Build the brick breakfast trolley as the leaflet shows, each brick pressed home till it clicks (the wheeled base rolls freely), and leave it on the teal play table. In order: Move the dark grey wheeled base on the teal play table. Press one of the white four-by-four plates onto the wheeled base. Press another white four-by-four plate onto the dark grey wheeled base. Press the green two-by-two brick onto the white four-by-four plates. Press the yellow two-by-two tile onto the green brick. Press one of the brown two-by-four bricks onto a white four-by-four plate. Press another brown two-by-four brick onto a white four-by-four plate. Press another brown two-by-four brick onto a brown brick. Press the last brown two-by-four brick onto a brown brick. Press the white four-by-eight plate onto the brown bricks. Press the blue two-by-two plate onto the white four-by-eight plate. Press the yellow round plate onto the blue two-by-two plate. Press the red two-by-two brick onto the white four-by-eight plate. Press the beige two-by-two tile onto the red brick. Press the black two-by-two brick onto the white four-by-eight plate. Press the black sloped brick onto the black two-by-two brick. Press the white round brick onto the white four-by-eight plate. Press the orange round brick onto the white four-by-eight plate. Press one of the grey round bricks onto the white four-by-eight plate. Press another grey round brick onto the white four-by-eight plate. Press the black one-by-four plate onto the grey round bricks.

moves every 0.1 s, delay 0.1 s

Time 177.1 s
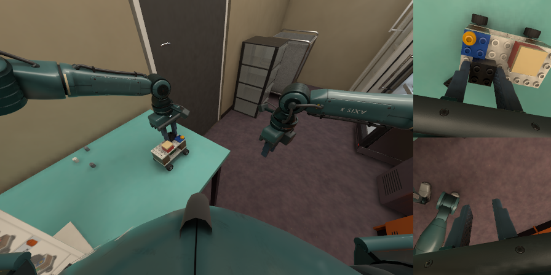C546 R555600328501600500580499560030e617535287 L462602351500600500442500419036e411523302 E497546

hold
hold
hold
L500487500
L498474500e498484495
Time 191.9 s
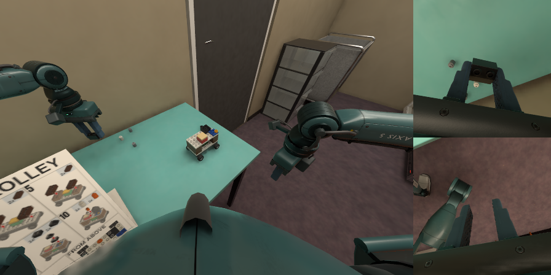C546 R556600306501600500580499560030e627537274 L398589339500600500400500493031e377526273 E497546

B513481445
B510485459
B505492477
hold
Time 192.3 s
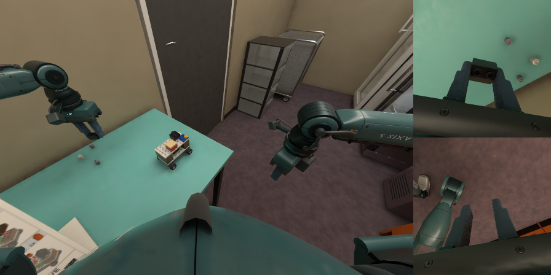C546 R556600306500600500580500560030e624537275 L398589339500600500400500493031e375526269 E497546

hold
hold
hold
hold
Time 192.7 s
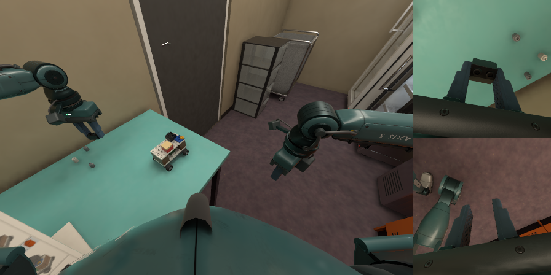C546 R556600306500600500580500560030e624537276 L398590339500600501400500493031e375526269 E497546

hold
L510500502500503500500
L523501504500507500500
L535501506500511500500
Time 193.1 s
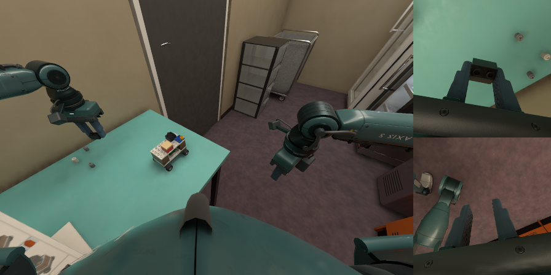C546 R556600306501600500580499560030e624537276 L403590340500600500400500498031e376525271 E497546

L543501507500514500500
L548501508500515500500e518494524
L549502509500516499500e521494526
L550501509500516499500e523495526
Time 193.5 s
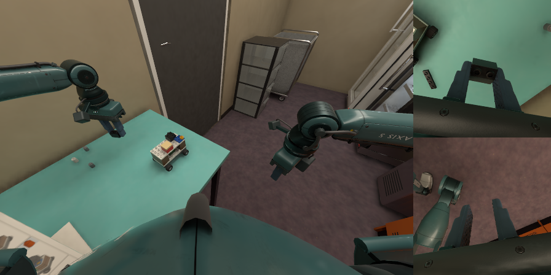C546 R556600306501600500580499560030e624537276 L422590344500600500402500519031e383523281 E497546

L550502509500516500500e525497526
L550501508500515500500e527498526
L549501508500515499500e529498525
L547501508500515499500
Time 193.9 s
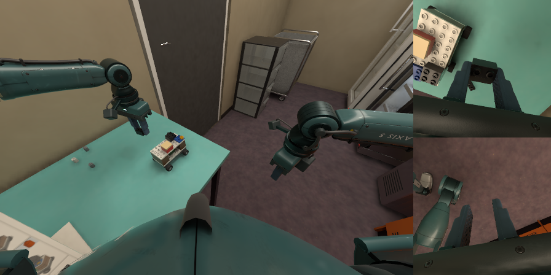C546 R556600306501600500580499560030e624537276 L443591347500600500409500541031e395522292 E497546

L545502508500515500500
L539503507501512500500
L531505506501509500500
L519509503
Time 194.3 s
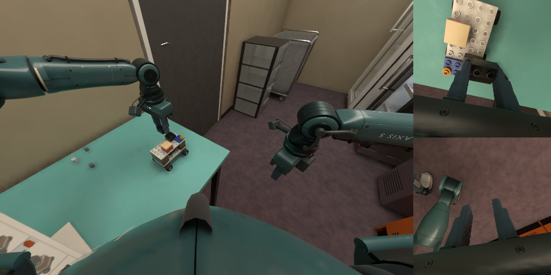C546 R556600306501600500580499560030e624537276 L460592350500600500418500557031e406524300 E497546

L508512501500502500500
L502509500
L500503500
hold
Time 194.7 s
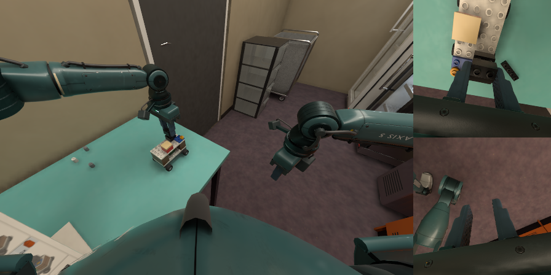C546 R556600306501600500580499560030e624537276 L462595351500600500419500558031e408525301 E497546

hold
hold
hold
L499500500
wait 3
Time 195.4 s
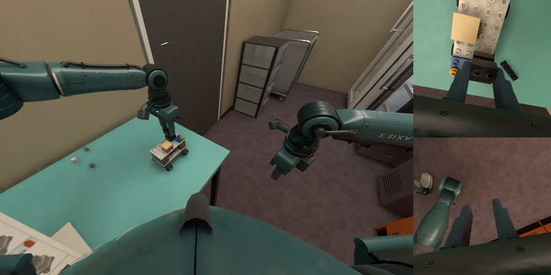C546 R556600306501600500580500560030e624537276 L462595351500600500419500558031e408525301 E497546

L500503500
L501506501
hold
L500502500
hold
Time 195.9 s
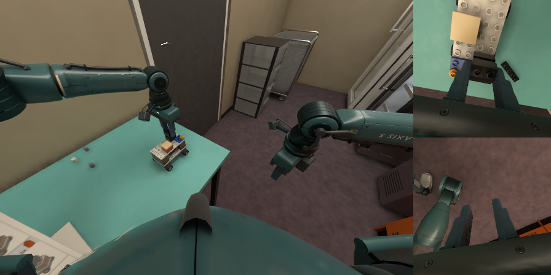C546 R556600306501600500580500560030e624537276 L462597351500600500419500558031e408526301 E497546

hold
hold
L500502500
L500504500
L500506500
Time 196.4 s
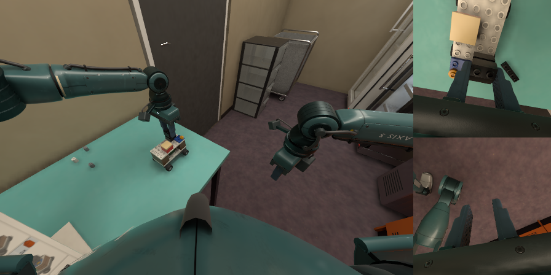C546 R556600306501600500580500560030e624537276 L462597351500600500419500558031e408527301 E497546

L500507500
L500509500e502500501
L500512499
hold
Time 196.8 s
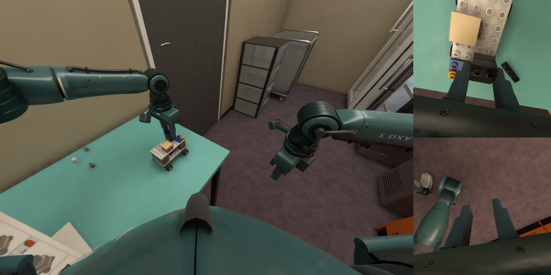C546 R556600306501600500580499560030e624537276 L462599351500600501419500558031e409526302 E497546

hold
hold
L499505499
L499500499500500500510
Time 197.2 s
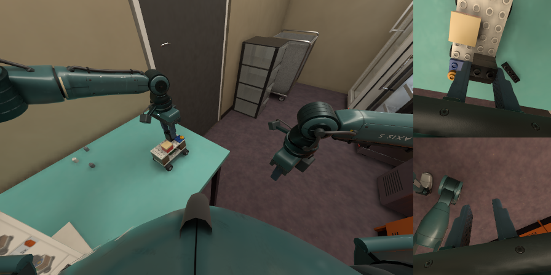C546 R556600306501600500580499560030e624537276 L462599351500600501419500558031e408527302 E497546

L499499499500500500505
hold
hold
hold
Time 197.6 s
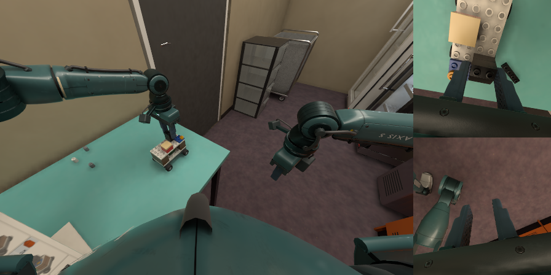C546 R556600306501600500580500560030e624537276 L462598351500600501419500558036e408526301 E497546

hold
L500485500
L498472500
L488474499
L474488496500499500495
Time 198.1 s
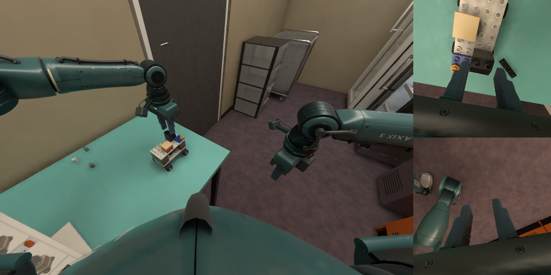C546 R556600306500600500580500560030e624537276 L460590350500600501419500558036e406523299 E497546

L460500495e473498483
L452508493e469503480
L449511493e469505478
L449512493499499500500
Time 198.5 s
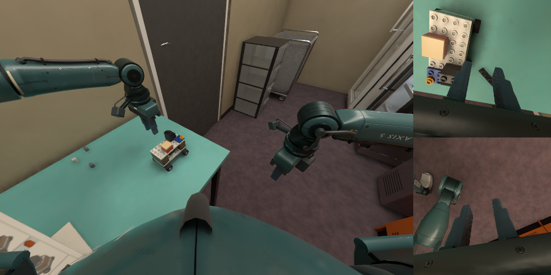C546 R556600306500600500580500560030e624537276 L441592348500600501418500558031e393524291 E497546

L449512493
L448512492
L448512492500499500500
L448512493e480505476
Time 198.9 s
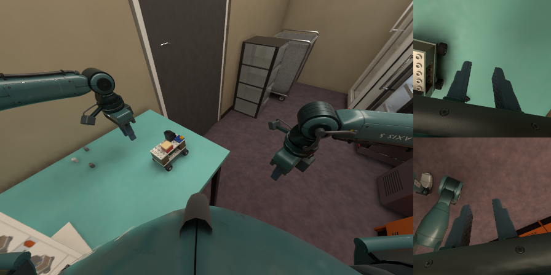C546 R556600306500600500580500560030e624537276 L419597345501600500418500557031e382528280 E497546

L449511493
L449511493500499501500
L449512493
L448512494
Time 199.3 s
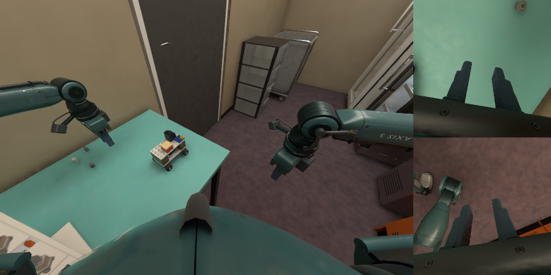C546 R556600306500600500580500560030e624537276 L400602342500600500417500556031e377530273 E497546

L448511493500499500500
L449511493e493505487
L450511493e495503490
L452511494
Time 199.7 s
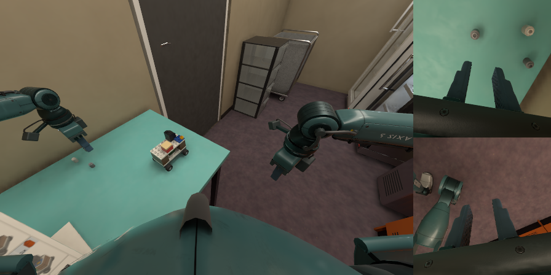C546 R556600306501600500580500560030e624537276 L378606339501600500416501555031e373533267 E497546

L457511494500499501500
L465511495
L479513497
L490513499
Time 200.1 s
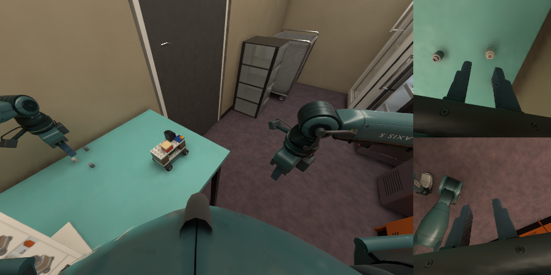C546 R556599306501600500580499560030e624537276 L361612336501600500416500554031e372537265 E497546

L497509500
hold
hold
hold
hold
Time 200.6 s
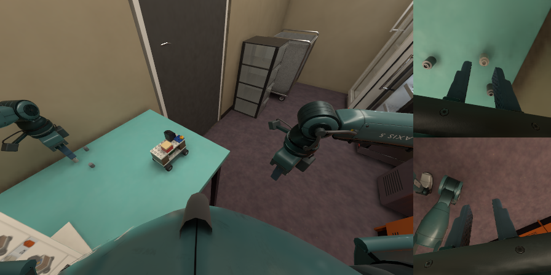C546 R556600306501600500580499560030e624537276 L360614336500600500416500554031e372537265 E497546

L500509501
L499518501
L499521501
L499517500
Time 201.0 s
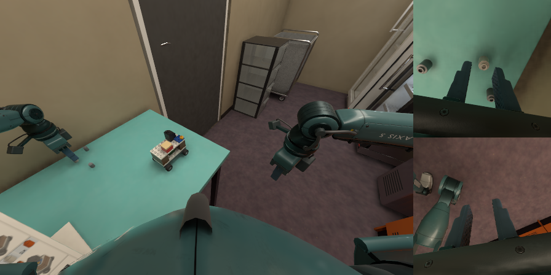C546 R556600306501600500580499560030e624537276 L360620337500600500416500554031e373540267 E497546

L500512500
L501508500
L501506500
L500504500
